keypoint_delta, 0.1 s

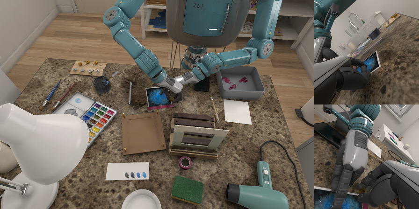R 65 644 522, -1 100 4, 95 2 -31, 7, tips 14 34 125, 25 54 126, 6 58 126. L 80 682 578, -29 95 -11, 88 31 35, 0, tips 32 -78 94, 29 -110 122, 6 -40 64. Base. Camera 672, 0 80 60, 100 0 0

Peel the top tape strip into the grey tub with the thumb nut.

R500508500507500498493500502t502515495i497492497m500491496 L499502500502501500502502500t500500500i501500500m500501500 B500500500
